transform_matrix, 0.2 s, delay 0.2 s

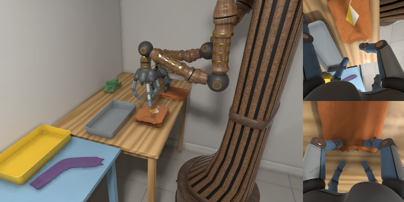R 610 -81 838, -13 -5 -99, 42 90 -10, 94, tips 0 -57 179, 56 0 179, 0 56 179, -56 0 179. L 419 344 993, 0 0 -100, -65 -76 0, 54, tips 0 37 179, 146 0 157, 0 -37 178, -142 0 161. Base. Camera -337 1236 1580, 55 -69 -47, -78 -63 2
right matrix: -0.896 0.425 -0.130 0.610 0.433 0.900 -0.047 -0.081 0.097 -0.098 -0.990 0.838; gripper: 0.094; thumb: 0.000 -0.057 0.179; index: 0.056 0.000 0.179; middle: 0.000 0.056 0.179; ring: -0.056 0.000 0.179
left matrix: 0.763 -0.646 -0.005 0.419 -0.646 -0.763 -0.002 0.344 -0.002 0.005 -1.000 0.993; gripper: 0.054; thumb: 0.000 0.037 0.179; index: 0.146 0.000 0.157; middle: 0.000 -0.037 0.178; ring: -0.142 0.000 0.161
base: 0.000 0.000 0.000

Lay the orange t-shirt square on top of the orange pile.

right matrix: -0.900 0.428 -0.089 0.618 0.432 0.901 -0.034 -0.078 0.066 -0.069 -0.995 0.838; gripper: 0.107; thumb: 0.000 -0.063 0.179; index: 0.062 0.000 0.179; middle: 0.000 0.063 0.179; ring: -0.063 0.000 0.179
left matrix: 0.763 -0.646 -0.004 0.419 -0.646 -0.763 -0.002 0.344 -0.002 0.004 -1.000 0.993; gripper: 0.055; thumb: 0.000 0.038 0.178; index: 0.146 0.000 0.158; middle: 0.000 -0.037 0.179; ring: -0.147 0.000 0.157
